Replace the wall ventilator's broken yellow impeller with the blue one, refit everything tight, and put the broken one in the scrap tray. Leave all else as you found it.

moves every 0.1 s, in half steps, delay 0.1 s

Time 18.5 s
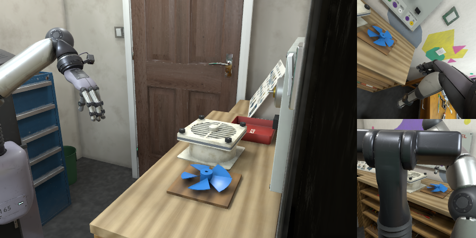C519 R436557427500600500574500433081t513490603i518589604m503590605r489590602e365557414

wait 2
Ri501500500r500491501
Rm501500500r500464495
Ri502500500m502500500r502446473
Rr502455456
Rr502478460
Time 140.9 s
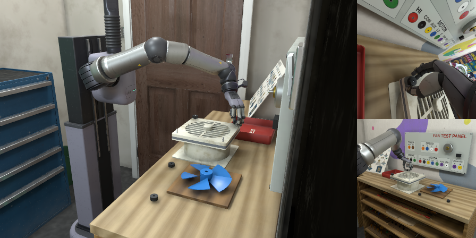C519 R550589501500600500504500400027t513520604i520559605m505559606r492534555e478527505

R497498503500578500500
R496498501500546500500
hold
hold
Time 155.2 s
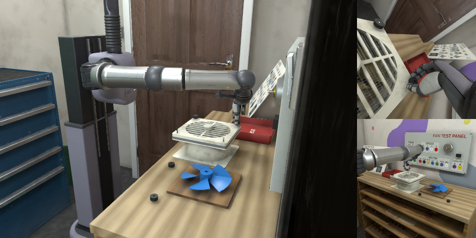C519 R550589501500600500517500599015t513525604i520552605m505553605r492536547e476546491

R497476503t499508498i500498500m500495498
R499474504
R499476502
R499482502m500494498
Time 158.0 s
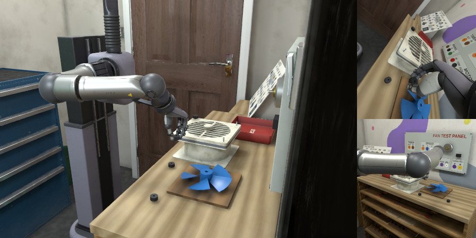C519 R490589453500600500581500559015t513525604i520552604m506554605r492536547e398548453

R458608465500584500500
R468602474500570500500t500510497m499493497
R480580488501542498500t500511497m499492497
R492552498t500512497
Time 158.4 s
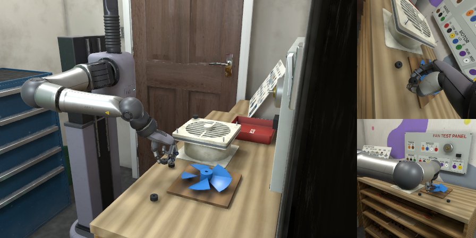C519 R482607447500600500599500515015t513525604i520552604m505554605r492536547e388551456

R500530500t500507498i500499500m500494497
R502516501
R502510501
Rm500494498
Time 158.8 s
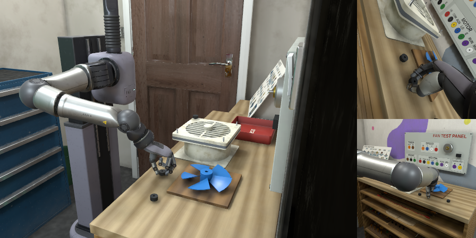C519 R482613447500600500599500512015t513525604i520552605m505553605r492536547e388552456

hold
hold
hold
hold
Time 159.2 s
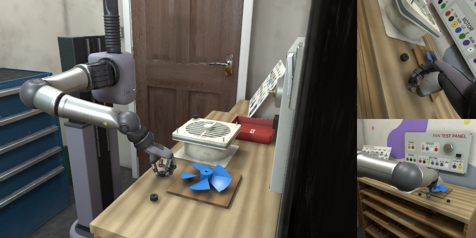C519 R482613447500600500599500512015t513525604i520552605m505554605r492536547e388552456

hold
R503500503
hold
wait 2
R499498502500502500500t499506498m500495498
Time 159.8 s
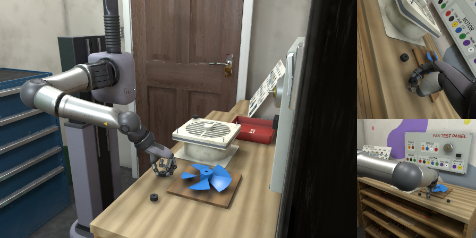C519 R482614447500600500599500512015t513525604i520552605m505554605r492536547e389552456

R499496502t500502500i500499500m500498500
R499492502t500499500i500501500m500501500
R501486502t500498500i500502500m500502500
R501478502t500497500i500504500m500503500
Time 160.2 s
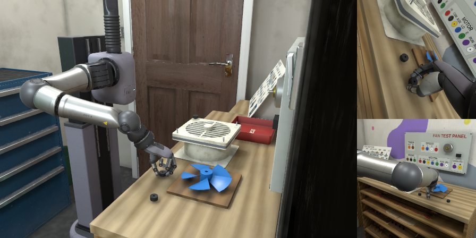C519 R482613447500600500599500511018t512523604i520553605m505555605r492536547e388552456

R501466504500502500500t500496500i500505500m500504500
R506434514500520500500t500495500i500506500m500506500r500499503
R511404528500542500500i500505500r500499504
R516382538500558500500i500504501r500499504
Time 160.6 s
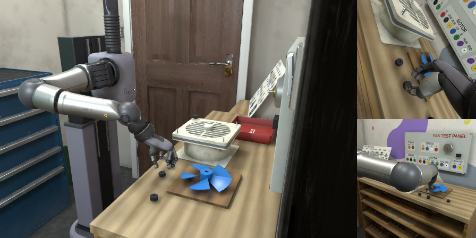C519 R483602449500600500600500500029t512519604i520559605m505561605r492535549e387551456

R516376540498564499500r500499505
R518374540500566500500r500499504
R519378543500566500500r500499504
R523390552500566500500
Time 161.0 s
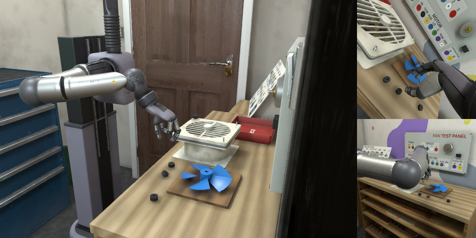C519 R486580456500600500592500461031t512518604i520561606m505562605r492534554e391548455

R526408563500566500500
R532432579500564500500e608454484
R536454593500564500500e629454492
R543476607500564500500e648448506
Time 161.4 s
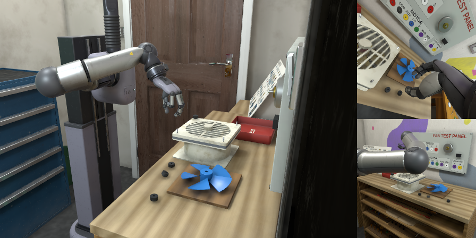C519 R491567469500600500570500428031t512518604i520561606m505562605r492534556e409540452

R548490617500566500500e657430527
R551498622500566500500e655410554
R551500624500564500500e648400581
R549500624498564499500e634400602
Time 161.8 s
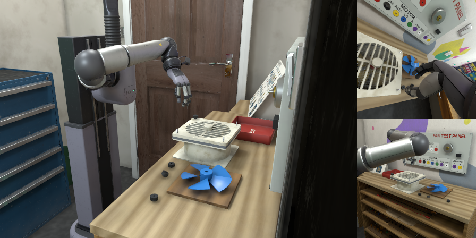C519 R500566490499600500536500407031t512518604i520561606m505562605r492534556e437526460

R547504621499564498500e620408621
R543518614499566498500e603424630
R540536602501566498500e588442632
R534560588500564500500e576464629
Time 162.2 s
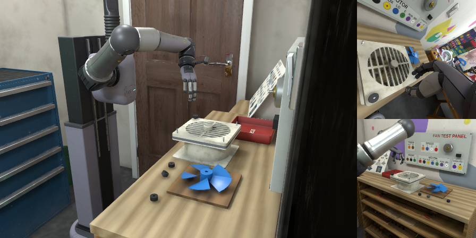C519 R508569510500600500496500400031t512518604i520561606m505562605r492534556e457511482

R528576572500560500500e565484616
R516568546501542498500e544498581
R507548521e521500545
R501526504e505496520
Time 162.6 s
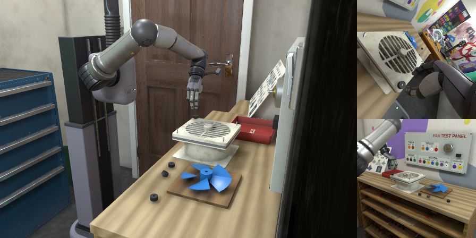C519 R512580520500600499468499405031t512518604i520561606m505562605r492534556e466509498

R498514499e501494513
hold
R499502502
hold
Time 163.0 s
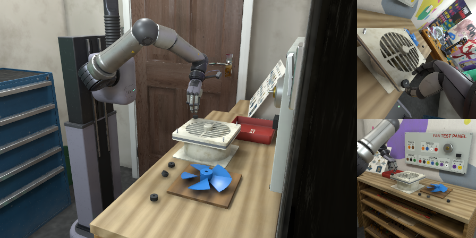C519 R512582520500600500468500405031t512518604i520561606m505562605r492534556e466509500

hold
hold
hold
hold
R498500501
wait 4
Re503512488
Re508524477
Re509528474
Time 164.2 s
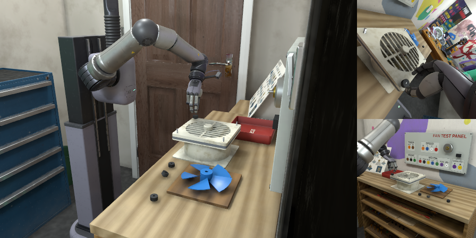C519 R512583520500600500468500405031t512518604i520561606m505562605r492534556e467510498

hold
hold
hold
R499510502500498500500e500496506
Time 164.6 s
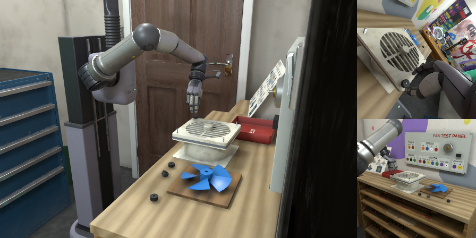C519 R512583520500600500468500405031t512518604i520561606m505562605r492534556e467512496

R500522500500494500500e502492515
R499532502500492500500e502488523
R499532502500492500500e501488525
R499526502e503494519
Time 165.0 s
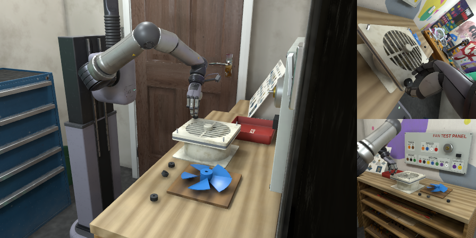C519 R512588520500600500472500404031t512518604i520561606m505562605r492534556e468511499

R500516500
R500508500
hold
R498500501
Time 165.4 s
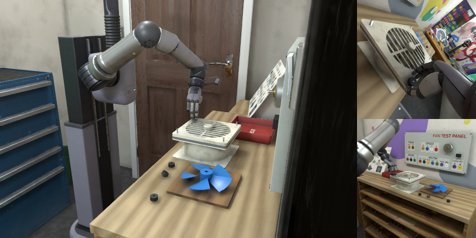C519 R512590520500600500473500404031t512518604i520561606m505562605r492534556e468511500

hold
hold
R499498502500498500500t500504500i500495500m500496500
Rt500510500i500494500m500489500
Ri500494500
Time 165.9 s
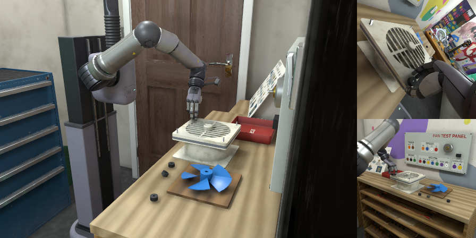C519 R512590520500600500474500404028t512519604i520559606m505560605r492534556e468511500

R500498500498498499500t500504501i500493500m500495500
Rt501500499i500498499m500500499
R500498500500490500500t501505498i500497499m500498498r500500499
R500500500500454500500t502512496i499496498m500495497r500500497
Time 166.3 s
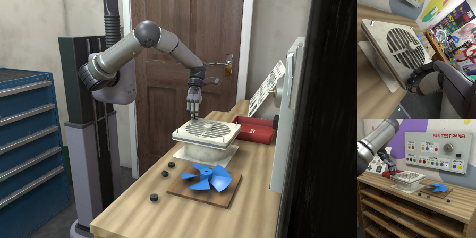C519 R512590520500600500475500403018t512523605i520553605m505554605r492534556e468510501

R500498500500412500500t501509498i499497499m500497499e469478469
R498498499500384500500i499497499m500497499
R498498499500374500500t500510497i500497499m500497499r500500498e447478437
R499498502500372500500t500512497i500496499m500496499r500500498
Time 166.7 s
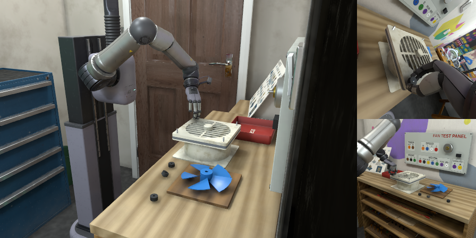C519 R512590520500600500527500404016t513524604i519553605m505552604r492534553e461506494

R499498502500370500500r500500498e434498415
R500498500500370500500t499513496i499494498m500495498r500500498
R500498500500370500500m500494498r500500498
R500498500500372500500t499513496r500500498
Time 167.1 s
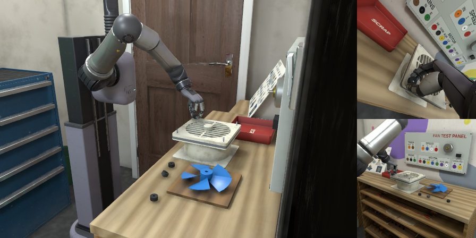C519 R512590520500600500588500453015t514525604i520552605m505552605r492534550e449506479

R498500501500376500500r500501498e436530430
R498500501500388500500
R500500500500404500500e471526463
R502498501502416499500
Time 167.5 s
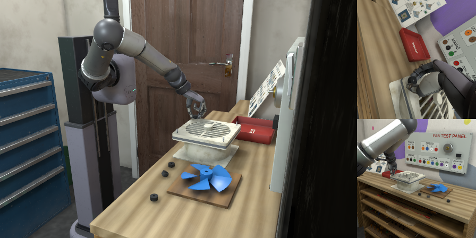C519 R512590520499600499597501525015t513526604i520553605m505553605r492535548e440511469

R502498501502420499500i499493498r500501499
R502498501501414498500t499510497i499494499e502598449
R502500501500404500500t499509497i499495499m500495498
R502500501500390500500
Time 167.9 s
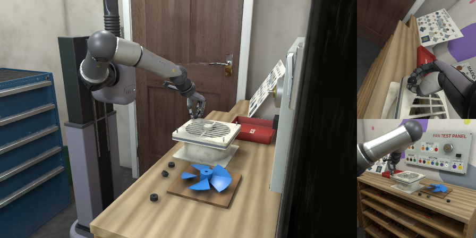C519 R512590520500600499572501569015t513525604i520552605m505553605r492536547e440525461

R500500500500378500500t499510497i499494498m500495498
R499500502500372500500t499512497i499493498m500494498
R499500502502370501500e584546540
R499500502502368501500m500493498
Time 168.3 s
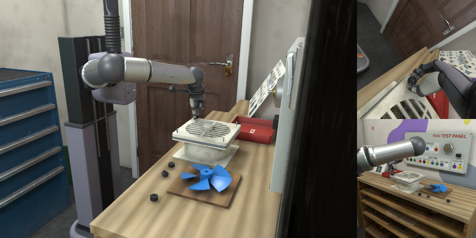C519 R512590520500600499507501600015t513526604i520553605m506553605r492536547e451536463

R499500502500368500500t499512496
R499500502500370500500
R501500502498374499500e573510574
R499500502499406502500
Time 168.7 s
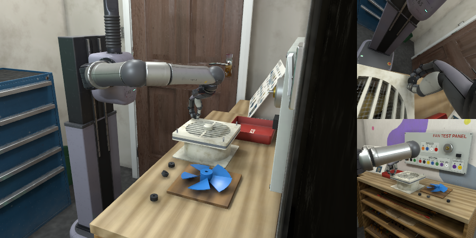C519 R512590520500600500433500574015t512526604i520552605m506553605r492536547e466539475

hold
hold
R499500502498496499500t501511497i499495499
Rt501508498i499496499m499495498
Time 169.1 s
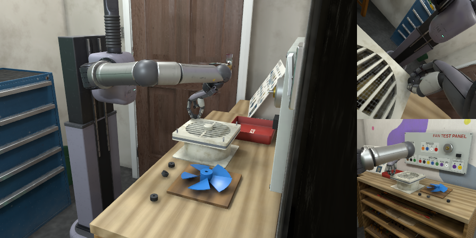C519 R512590520499600500413499549015t512525604i520552605m506553605r492536547e469540479

hold
Rt500507498i499497499m500496498
R500498500501508498500t500503499i500499499m500498499
R499498502501520498500t500499500i500501500m501501500
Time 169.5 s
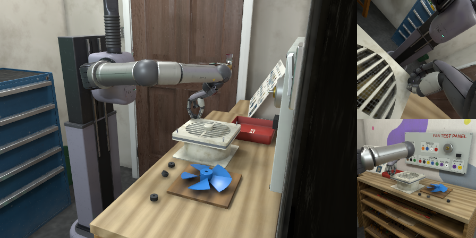C519 R512590520500600500413500550016t512525604i520552605m505553605r492536547e469540479

R500498500501554498500t500498500i500502500m500502500
R499500502498590499500t500497500i500503500m500503500
R500500500500616500500t500496500i500504500m500504500e435494434
R499498502500624500500i500505500m500505500r500499503
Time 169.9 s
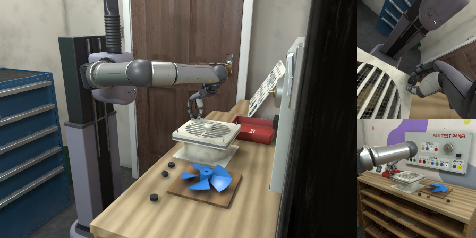C519 R512590520500600499445501584022t512522604i520556605m506556605r492536547e461539471

R498498501502628501500t501498500m500503500r500498505
R499496502500628500500i500502500r500498506e414476445
R499498504501628498500r500499505
R499498504501626498500
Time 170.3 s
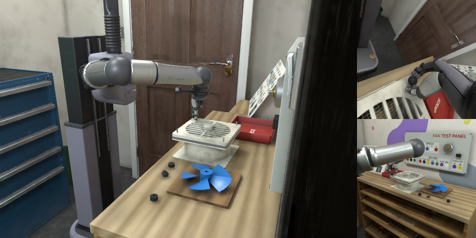C519 R512590519500600498521502598027t513520604i520559605m506559605r492533553e447534461

R499496504502618499500r500500502
R500496506502610499500
R500496506502596499500
R501496504502584499500e495394561
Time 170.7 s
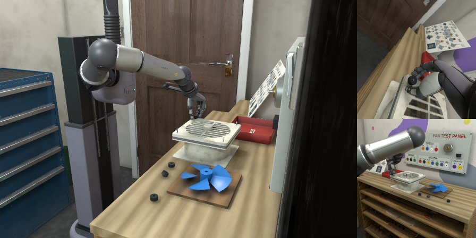C519 R512590520500600499579501562027t513520604i520559605m506559605r492533555e439518464

R499498502502578499500
R500498500502576501500
R499498502500584500500
R501498502501602498500
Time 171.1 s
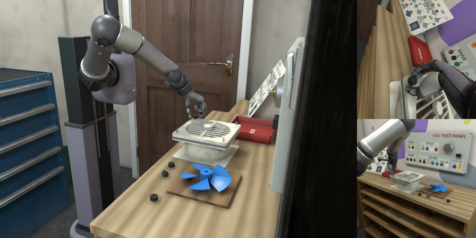C519 R512590519499600499598502518027t513520604i520559605m506559605r492533555e441505474

R503498503499618498500
R503498503501626498500
R503498503501628498500
R501498502499628498500
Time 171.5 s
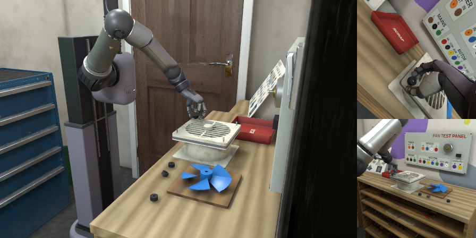C519 R512590519499600500584501446027t513520604i520559605m506559605r492533555e451501487

R499498502499630498500e564504584
R499500502498628499500
R499500502500628500500e558528562
R499500502500628500500
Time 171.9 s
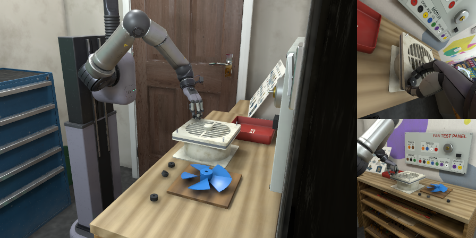C519 R512590519500600500520500402027t513520604i520559605m506559605r492533555e462503501

R497498503500604500500e538530534
R498498501498560499500
hold
R498500499500506500500
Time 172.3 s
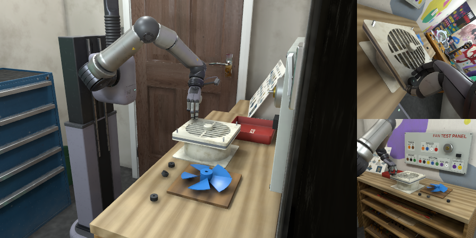C519 R512590520500600499474499404027t513520604i520559605m506559605r492533555e467507505

hold
hold
hold
R499498502500498500500t500504500i500495500m500495500
R499498502500496500500
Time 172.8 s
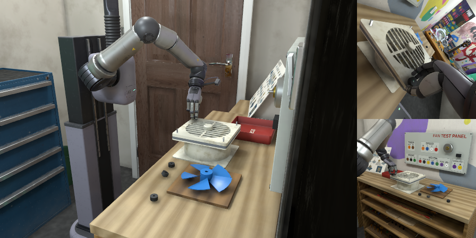C519 R512590520500600500473500404027t513520604i520559605m506559605r492533555e467507505

Ri500495500m500495500
R499498502500488500500t500503500i500495500m500495500
R500498500500452500500t500499500i499499500m500499500e483486485
R500498500500412500500t500505499i499498499m500497499
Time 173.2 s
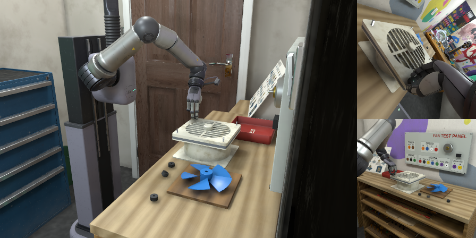C519 R512590520500600500479500402018t513523604i520553605m506554606r492533555e466506504

R498498499500384500500t501510497i499496498m499495497r500500498e455470454
R498498501500372500500t501514496i499495498m499494497
R498498501500370500500r500500497e442482426
R498498501500370500500t499513496i499495499m500495498
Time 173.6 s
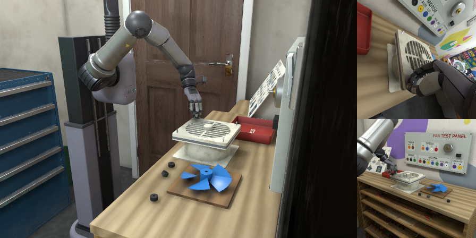C519 R512590520500600500547500412015t514524604i519552604m505552605r492533553e457501495

R498498499500370500500r500500498
R498498499500370500500r500500498e431518406
R498500499500370500500r500500498
R498500499500376500500
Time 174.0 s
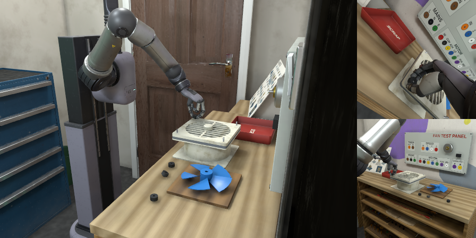C519 R512590520499600500596500473015t514525604i519552605m505553605r492533551e445503479

R498500499500394500500t498511497m500494498r500500498
R500498500500414500500
R502498499502428501500
R504498499502434499500t498510497i499493498r500501499
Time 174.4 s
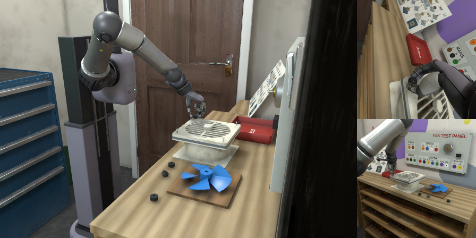C519 R512590520499600499593501536015t513525604i519552605m505553605r492533549e440505474

R502500499502428499500
R502500499500418500500
R502500499500406500500
R502500499500390500500t498512496i500495498m500495498r500501499
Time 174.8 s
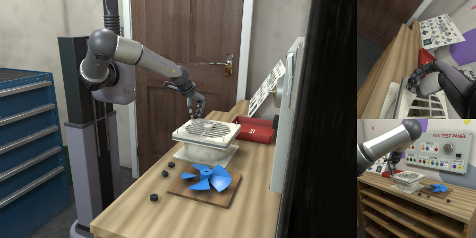C519 R512590520500600499568501574015t513525604i519552605m505552605r492534548e441523462

R502500499500378500500
R502500499502370501500
R502500501502368501500e586546543
R501500502501368502500
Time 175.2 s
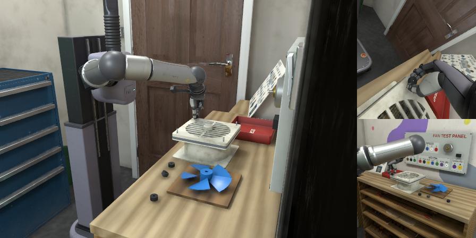C519 R512590519500600499500501600015t513526604i520552605m505553605r492535547e452535465

R501500502499368502500
R501500502499368502500e582516577
R501498502498382499500
R501498502498422501500
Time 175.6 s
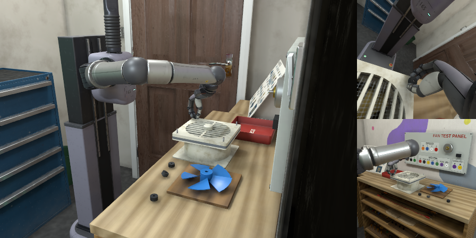C519 R512590519500600501428500569015t513526604i520552605m505553605r492535547e466538476

hold
hold
R499500504498498499500
hold
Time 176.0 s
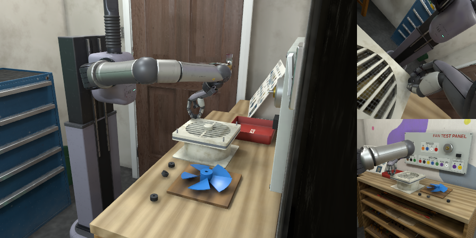C519 R512590519500600500413500550015t512526604i520552605m505553605r492535547e469538479

hold
R501498502500508500500t499507498i499496499m500496498r500501500
R501498502500524500500t500502500i500499500m500499500r500501500
R501498502500562500500t500499500i500501500m500501500r500499500
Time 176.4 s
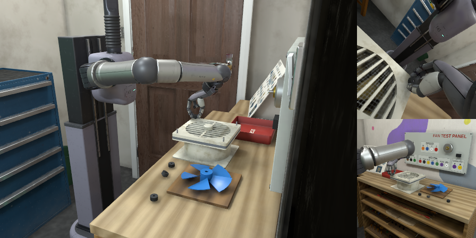C519 R512590519500600500416500554016t512525604i520552605m505554605r492536547e468538479

R499500502498596499500t500498500i500502500m500502500r500499500e446498441
R499498502500620500500t500497500i500504500m500503500
R499498502500628500500
R499498502500630500500t500499500m500502500
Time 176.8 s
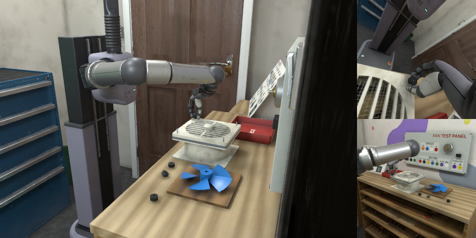C519 R512590519500600499467501594022t512522604i521556605m505557605r492535547e457536468

R499498502501630498500t500499500i500502500m500502500r500500502e413470449
R499498504501630498500t500499500r500499504
R499496504502628499500t500498500i499502500r500499505
R499496504502618499500r500499505
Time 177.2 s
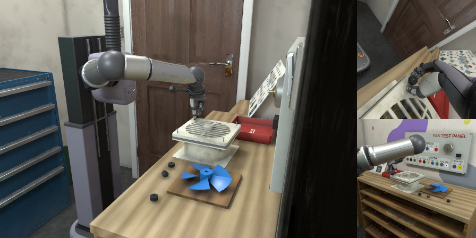C519 R512590519499600498545502589025t512521604i521558605m505559605r492534551e443528461

R500496506502606499500r500500504
R500498506502590499500t501499501r500500503
R501498504502576499500
R500498500502566499500e510384621
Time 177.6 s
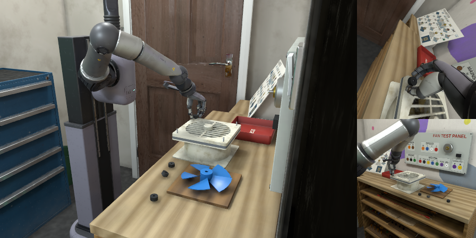C519 R512590520500600499587500549027t513520604i520559605m505559605r492534555e440506474

R498498499500558500500r500500501e508430583
R498498501500558500500
R502498501500578500500
R504498501501604498500
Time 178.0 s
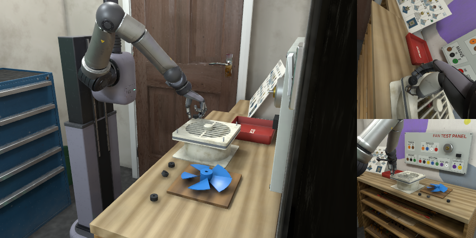C519 R512590519499600499599501512027t513520605i520559605m505559605r492534556e442498483

R503496503501622498500
R503496505501630498500
R501498502499632498500
R499500502499630498500
